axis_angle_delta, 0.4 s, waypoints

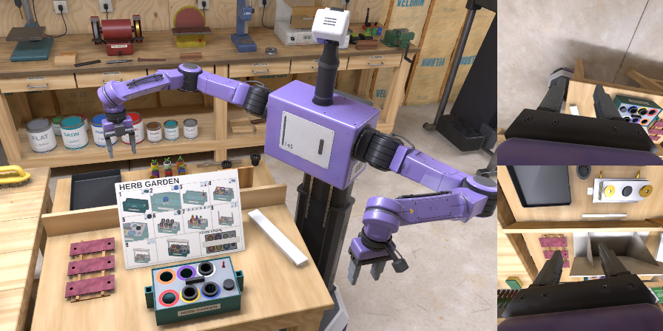R 489 -514 311, 6 12 -99, -90 44 0, 67. L 430 385 313, 0 0 -100, 81 -59 0, 54. Base. Camera 1180 574 1152, -64 -49 -59, -63 77 4

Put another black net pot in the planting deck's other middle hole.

right position: -7.1 -7.2 -12.8; rotation: -0.77 0.40 0.50 6.6
left position: 0.0 0.0 0.0; rotation: 0.69 0.66 -0.29 0.1; gripper: 5.3
base: 0.0 0.0 0.0
